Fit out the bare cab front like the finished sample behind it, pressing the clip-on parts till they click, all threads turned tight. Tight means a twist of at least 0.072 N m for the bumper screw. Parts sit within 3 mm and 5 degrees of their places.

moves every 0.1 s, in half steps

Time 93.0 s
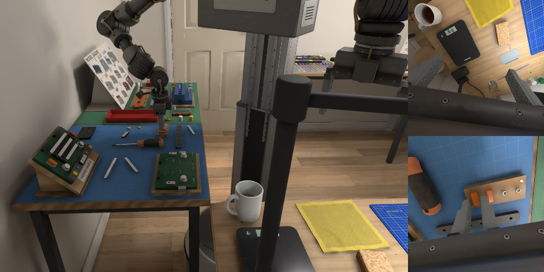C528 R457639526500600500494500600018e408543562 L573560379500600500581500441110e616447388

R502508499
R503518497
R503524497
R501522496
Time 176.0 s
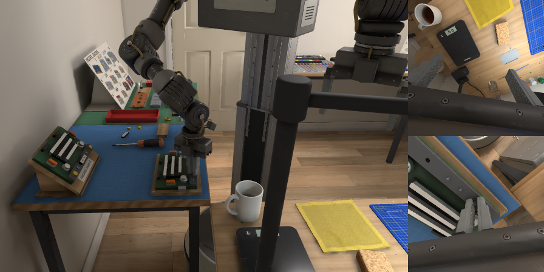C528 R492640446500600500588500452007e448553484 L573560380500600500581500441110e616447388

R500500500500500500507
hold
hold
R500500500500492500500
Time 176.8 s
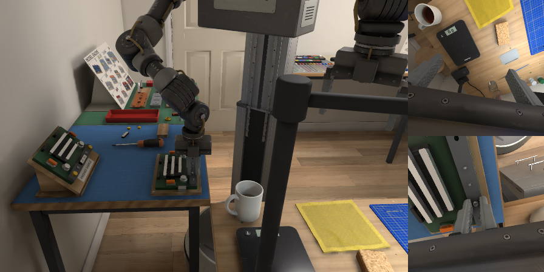C528 R492640446500600500599500514014e447550481 L573560380500600500581500441110e616447388

R500498500500370500500
R500498500500370500500
R502498500500368500500
R500500500500372500500e504460470
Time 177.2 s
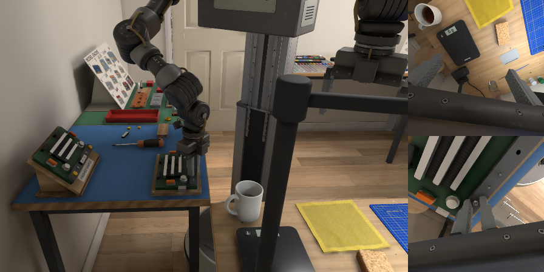C528 R492640446500600500550501586014e446542476 L573560380500600500581500441110e616447388

R500500500500370500500
R500500500500370500500
R500500502502372500500
R500498500500372500500
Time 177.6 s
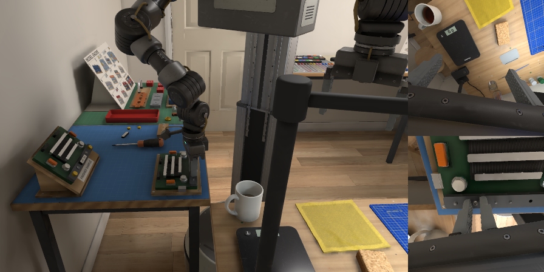C528 R492640446500600500464500593014e448534470 L573560380500600500581500441110e616447388

R500498500500372500500e505480487
R500500500500372500500e501496496
R500500500500370500500e500502500
R500500500500370500500e498500501
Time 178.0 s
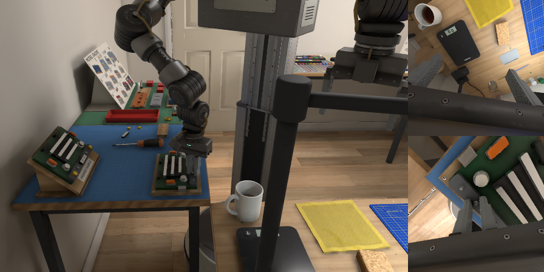C528 R492640446500600500409500541014e449532468 L573560380500600500581500441110e616447388

R500498500500370500500e500500502
R500500502500372500500e500504502
R500500500500372500500e497504503
R500500500500370500500e500498498
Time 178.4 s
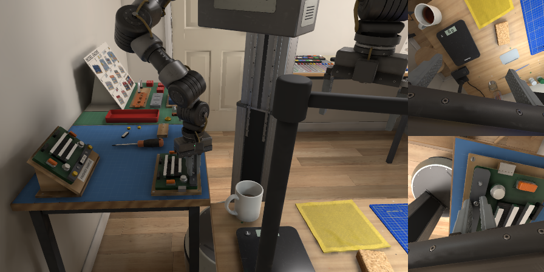C528 R492640446500600500417500445014e449532468 L573560380500600500581500441110e616447388

R500500500500370500500e503494497
R500500500500380500486e500498498
R500500500500420500500
hold
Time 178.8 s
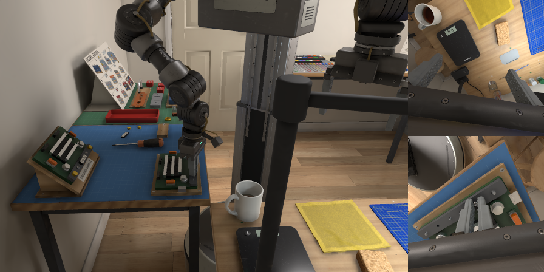C528 R492640446500600500468500405008e449532467 L573560380500600500581500441110e616447388

R500498502500494500500
R500500502500508500500
R500500502500550500500
R500500502500596500500
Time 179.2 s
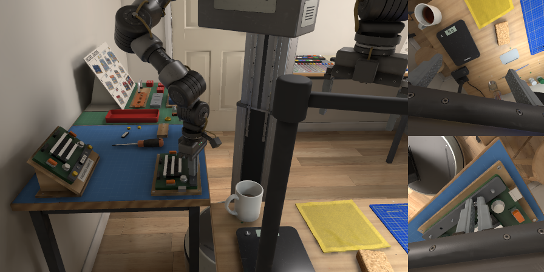C528 R492640446500600500452500413007e449532468 L573560379500600500581500441110e616447388

R500500502500624500500
R500500502500630500500
R500500502500630500500
R500500502500630498500
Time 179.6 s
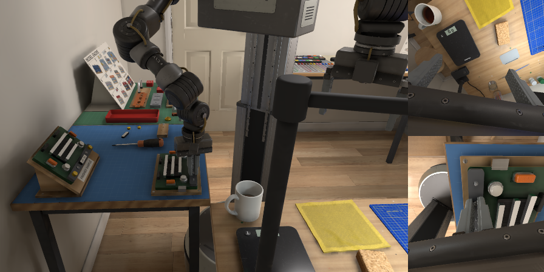C528 R492640446500600500404500471007e447540474 L573560379500600500581500441110e617447388

R501500502500630498500
R501500502500630500500
R501500502500628500500
R501500502500630500500
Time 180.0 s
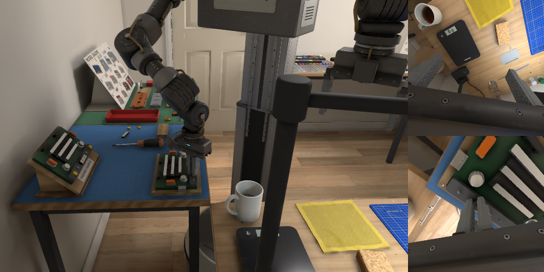C528 R492640446500600500424500566007e446548480 L573560379500600500581500441110e616447388

R501500502500630498500e507526522
R501500502500630498500e505516514
R501500502500630498500e503506505
R502500500500630500500e500500498
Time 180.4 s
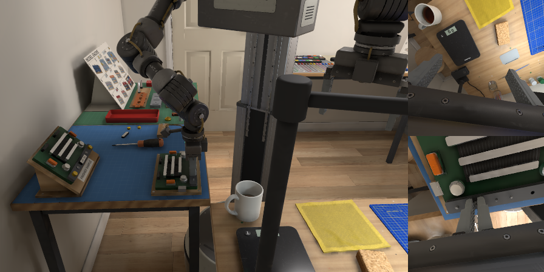C528 R492640446500600500504500600007e447552483 L573560380500600500581500441110e616447388

R502500500500630500500e501498496
R502500500500630500500e502502500
R502500500500630500500e502502500
R502500500500630500500e500498498
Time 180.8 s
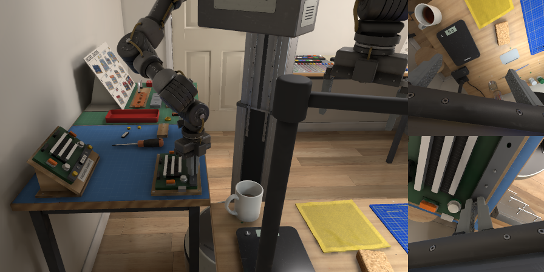C528 R492640446499600500574500568007e448552483 L573560380500600500581500441110e616447388

R502500500500630500500e500498498
R502500500500628500500e501504504
R502500500500628500500
R500500500500620500500
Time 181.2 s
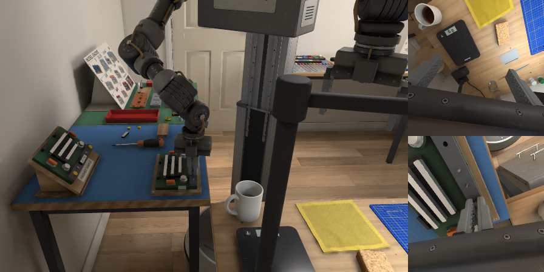C528 R492640446499600501597501475007e448553484 L573560379500600500581500441110e616447388

R500500500498580500500
R500500500498534500500
hold
hold
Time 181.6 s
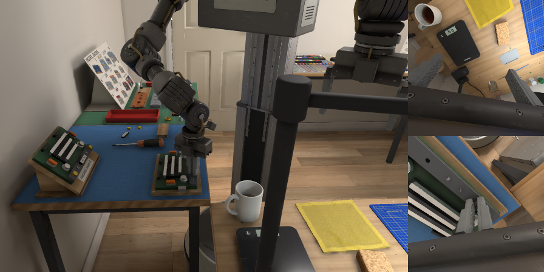C528 R492640446500600500588500452007e449556486 L573560380500600500581500441110e616447388

R500500500500500500510
R500500500500500500507
hold
hold
R500498500e498492493
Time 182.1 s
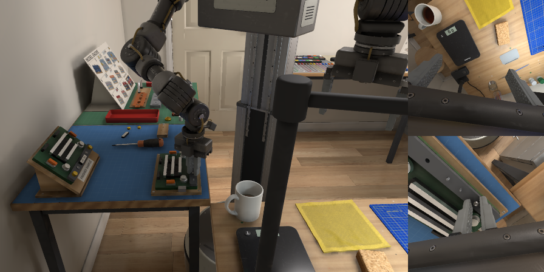C528 R492640446500600500588500452014e449556486 L573560380500600500581500441110e616447388

R500488500e491482487
R500476502500498500500e484472481
R494472517500484500500e472464482
R486476538500464500500e456456487
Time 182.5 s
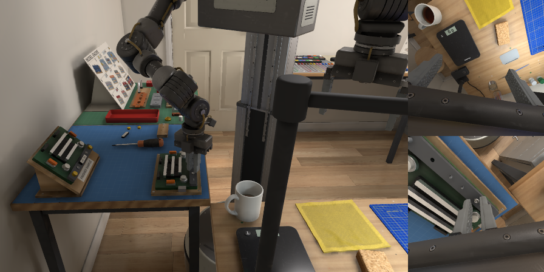C528 R492636447499600500589500455014e446551483 L573560380500600500581500441110e616447388

R473488574500434500500e436460506
R460496605502408500506e425456518
R455500627502396499500e421464535
R451500634502392499500e423474550
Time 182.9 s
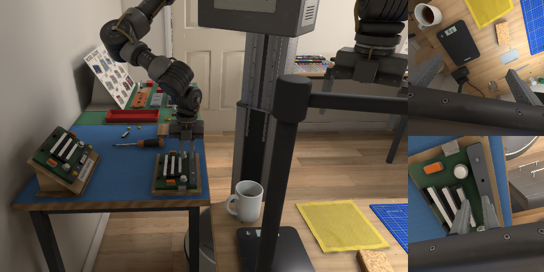C528 R485634465499600499600501509020e432543486 L573560379500600500581500441110e616447388

R452500636502392500500e428488564
R453500635500392500500e433488569
R453500633500392500500
R451500632502394500500
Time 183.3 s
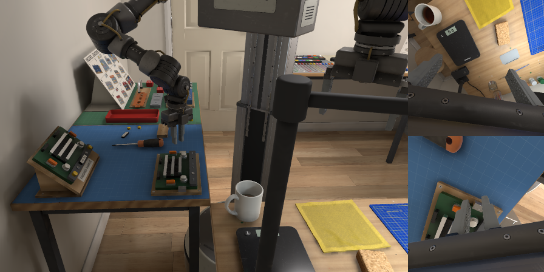C528 R475634492500600499566501575020e418540500 L573560380500600500581500441110e616447388

R454500631502396500500e439502623
R455500625500398500500e441500640
R458500613500408500500e448490637
R463500604500414500500e458480630
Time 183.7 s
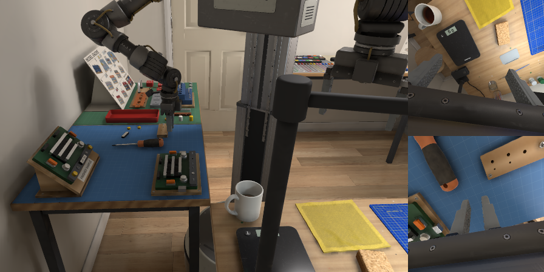C528 R466634517500600500503500600020e406539525 L573560380500600500581500441110e617447388

R467502595500422500500e468474630
R469506589500422500500
R467512587500424500500
R471516581500428500500
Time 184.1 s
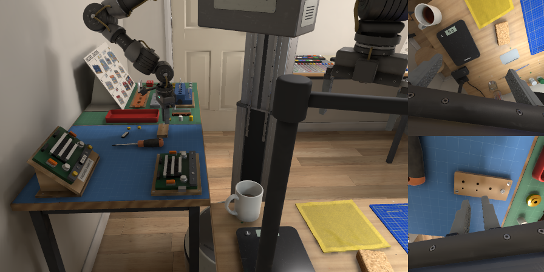C528 R460636535500600500453500588020e401534551 L573560380500600500581500441110e616447388

R474518568500436500500e505480602
R481518549498450500500e512490584
R490512524498472500500e510496550
hold
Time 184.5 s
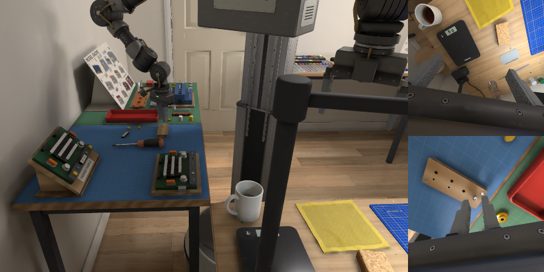C528 R456639546500600500426500567020e403531567 L573560380500600500581500441110e616447388

R500500498
hold
hold
R502506499
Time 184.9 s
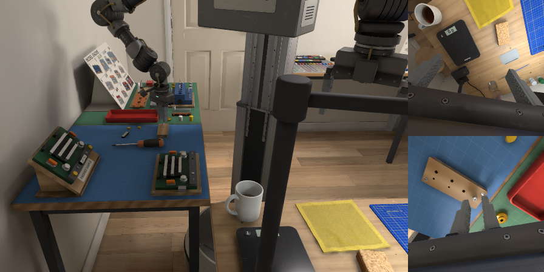C528 R456639546500600500425500566020e403531567 L573560379500600500581500441110e616447388

R503514497e505512497
R503520495e510518501
R503518497e509516504
R500514500e509512504
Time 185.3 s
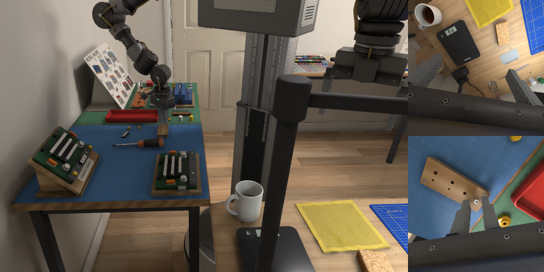C528 R456642546500600500425500566020e404534567 L573560380500600500581500441110e616447388

R500510500500500500480e504506501
R500506500e502504499
Re500502498
hold
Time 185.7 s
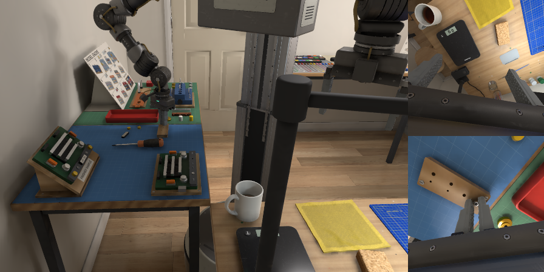C528 R456644545500600500425500566009e405535567 L573560380500600500581500441110e616447388

hold
R500490500
R500474500
R502456492500490500500
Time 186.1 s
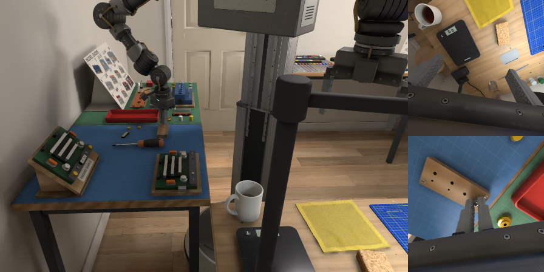C528 R456642545500600500425500566008e404534568 L573560380500600500581500441110e616447388

R509440482500472500500
R522444456500444500500
R533464430502418500500
R540484407502398500500e505550346
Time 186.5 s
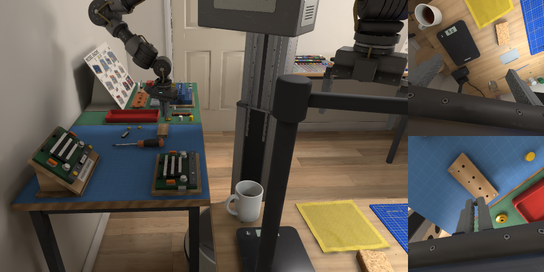C528 R460632538500600499407501537008e402533559 L573560380500600500581500441110e616447388

R542496399502390500500e521550324
R545500396502388500500e536540313
R545502398500388502500e546522316
R545500398500390500500e555508335
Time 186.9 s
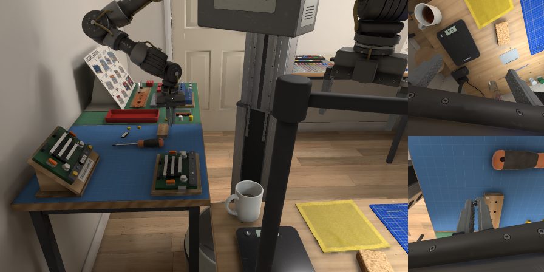C528 R468631520501600500404500471008e408540524 L573560379500600500581500441110e616447388

R545500398500390500500
R547500398500390500500
R547500398500388500500
R547500397500390500500
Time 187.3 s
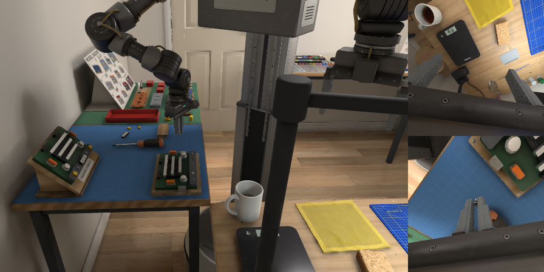C528 R477631500500600500452500412008e419540498 L573560380500600500581500441110e616447388

R545498398500392500500
R547498398500390500500e563468409
R543498404500392500500
R535504422500406500500
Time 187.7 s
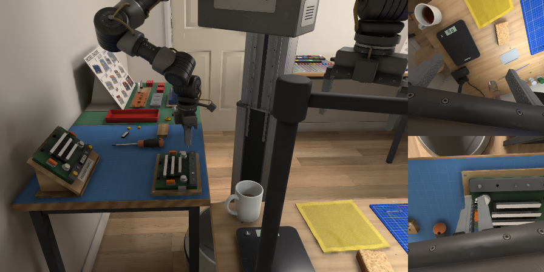C528 R487631477499600501534501406008e432534480 L573560380500600500581500441110e616447388

R525512442498428500500
R514518469499458498500
R505522489499482498500
R498518500500496500500
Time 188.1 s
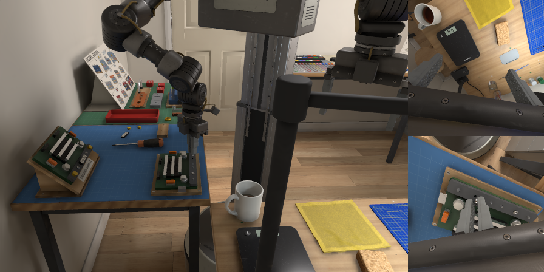C528 R491633469500600500564500423008e438533475 L573560379500600500581500441110e616447388

hold
hold
R501500502500500500500
hold
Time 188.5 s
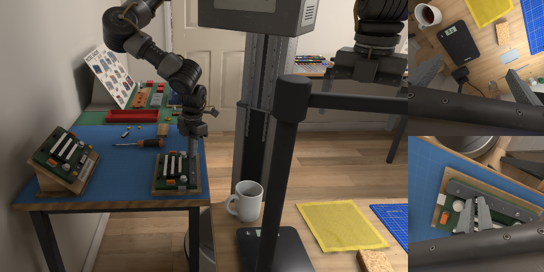C528 R491635469500600500564500423008e438534475 L573560380500600500581500441110e616447388

hold
hold
R502500500
R504502501
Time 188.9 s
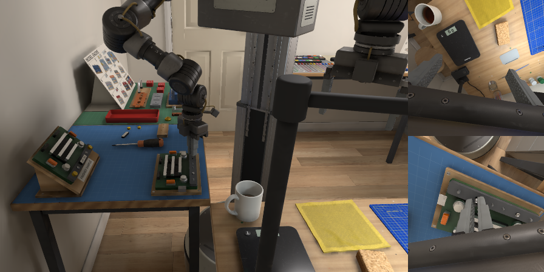C528 R491635469500600500564500423008e438534475 L573560380500600500581500441110e616447388

R502504500
R500506500
R500508502
R500510502
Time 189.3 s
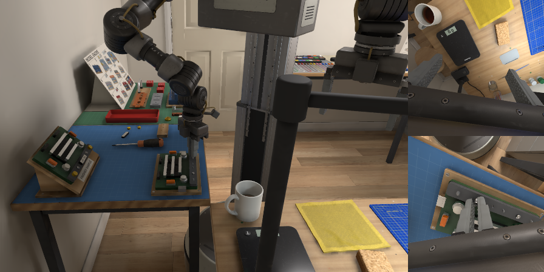C528 R491637469500600500564500423008e438535476 L573560380500600500581500441110e616447388

R500512500
R500516500
R500520500
R500522502
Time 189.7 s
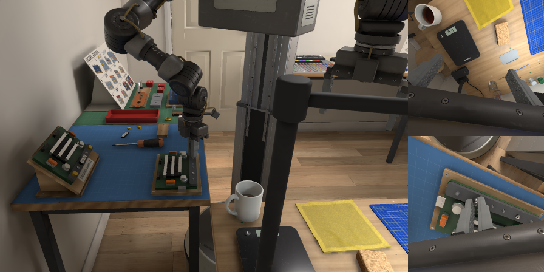C528 R491637469500600500564500423008e439535476 L573560380500600500581500441110e616447388

hold
hold
hold
R501514502
R501508502
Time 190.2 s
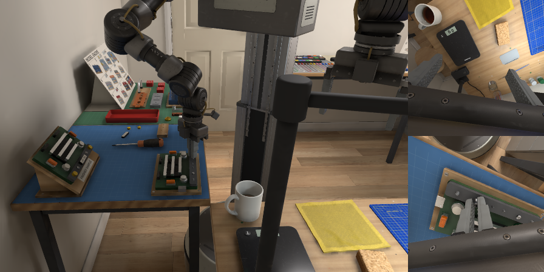C528 R491637469499600499564500423008e439535476 L573560380500600500581500441110e616447388

R501502502
R501496502
R501490502
hold
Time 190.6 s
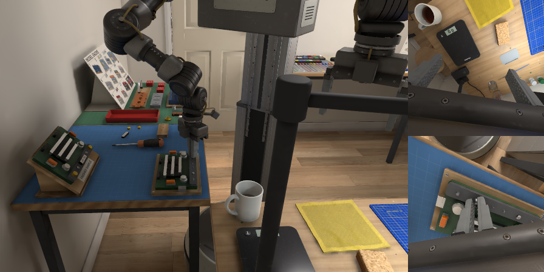C528 R491637469500600500564500423008e438535476 L573560379500600500581500441110e616447388

hold
hold
hold
R500502500
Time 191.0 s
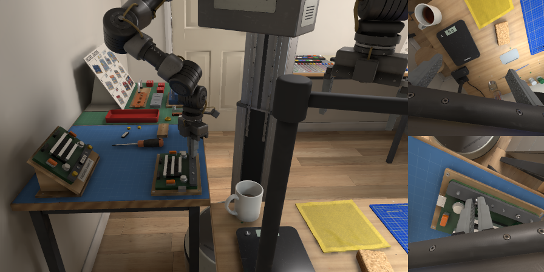C528 R491636469500600500564500423008e438535476 L573560380500600500581500441110e616447388

R500504500
R500506500
R500508502
R500510502
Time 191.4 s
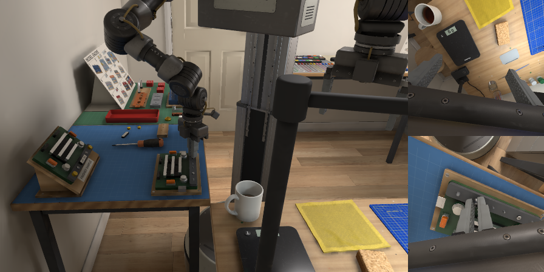C528 R491637469500600500564500423008e438535476 L573560380500600500581500441110e616447388

R500512500
R500516500
R500522500
hold
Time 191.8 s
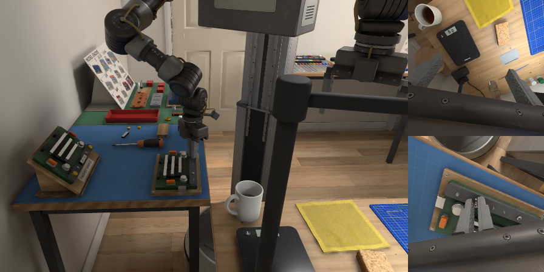C528 R491638469499600500564500423009e439536476 L573560380500600500581500441110e616447388

hold
hold
hold
hold
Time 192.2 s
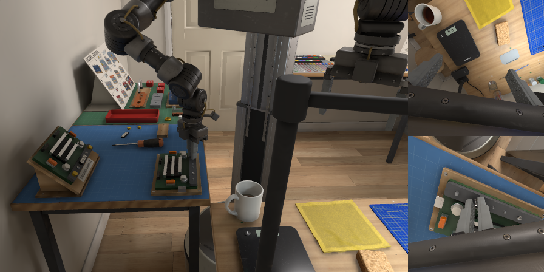C528 R490638469499600500564500423008e439536476 L573560380500600500581500441110e616447388

R503508505
R505504505
R503506505
R503508503
R503512503
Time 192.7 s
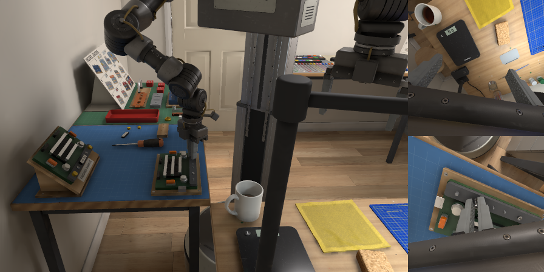C528 R490638469500600500564500423008e439536476 L573560379500600500581500441110e616447388

R503514503
hold
hold
R505508505
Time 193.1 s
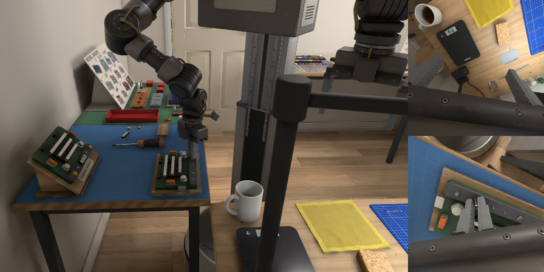C528 R490638469499600500564500423008e439536476 L573560380500600500581500441110e616447388

R505504505
R504502507
R502502507
R501502504
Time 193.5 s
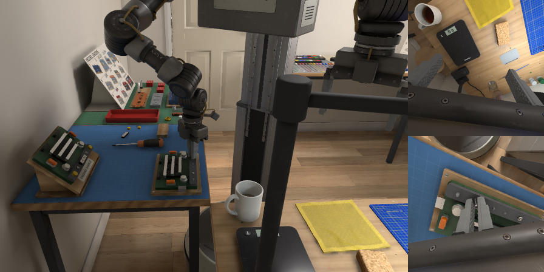C528 R491638469500600500564500423008e439536476 L573560379500600500581500441110e616447388

R498502501
hold
R497502497
hold
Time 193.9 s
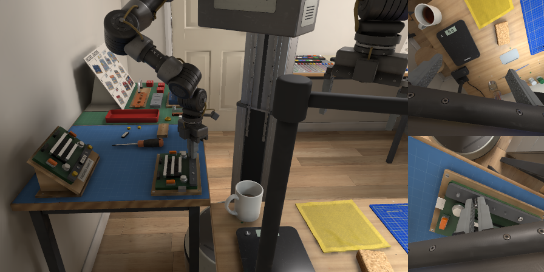C528 R491638469500600500564500423008e438536476 L573560380500600500581500441110e616447388

R499502496
hold
R503502497
hold
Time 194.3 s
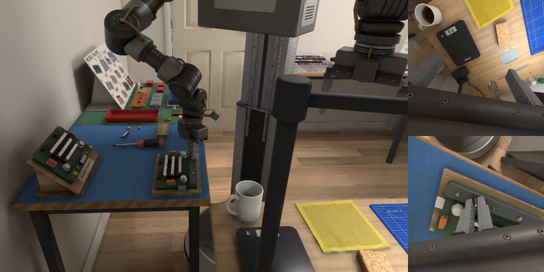C528 R491638469500600500564500423008e439536476 L573560380500600500581500441110e616447388

R504502499
R504502501
hold
R503502503
R503504505
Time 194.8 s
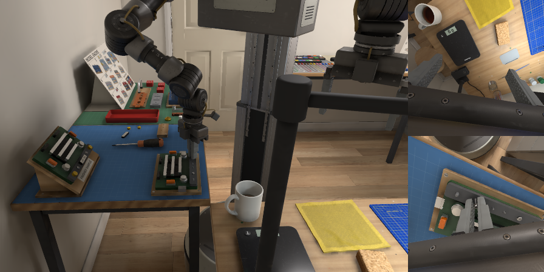C528 R491638469500600500564500423008e439536476 L573560380500600500581500441110e616447388

R501506504
R500508502
R500512502
R500514502
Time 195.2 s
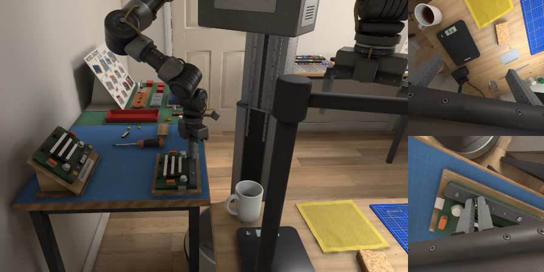C528 R491638469500600500564500423008e439536476 L573560380500600500581500441110e616447388

hold
R500514502
hold
hold
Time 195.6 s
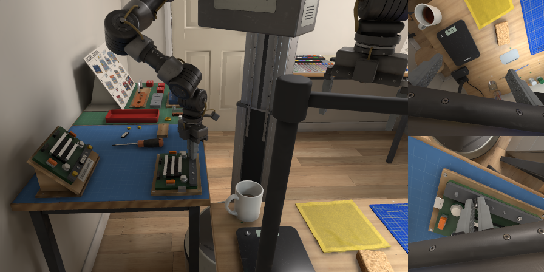C528 R491639469500600500564500423008e439536476 L573560380500600500581500441110e616447388

hold
R502508507
R502502509
R499502510
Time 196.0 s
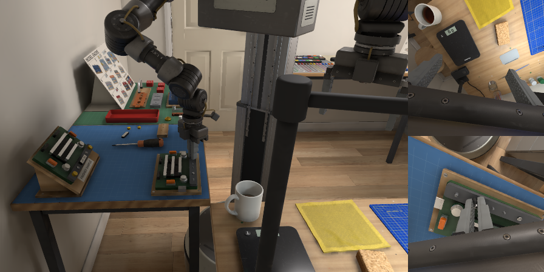C528 R491639469500600500564500423008e439536476 L573560380500600500581500441110e616447388

R497502505
R496502501
R494502499
R495502497
